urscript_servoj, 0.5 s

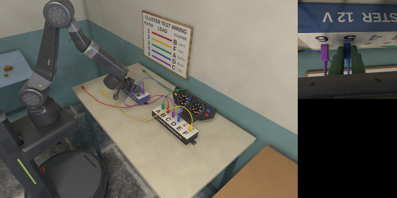R joints 40 38 98 90 30 -117, 533 -251 65, 77 0 -63, 0 100 0, 11. Torso joints 419. Base. Camera -137 -973 761, 57 54 -62, 68 -74 -2
servoj([0.6944, 0.6658, 1.7186, 1.5632, 0.5191, -2.0488])
rq_move(229)
set_torso([0.419])
set_base([0.000, 0.000, 0.0000])

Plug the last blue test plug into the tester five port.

servoj([0.6914, 0.6632, 1.7199, 1.5591, 0.5164, -2.0419])
rq_move(189)
set_base([0.000, 0.000, -0.0001])
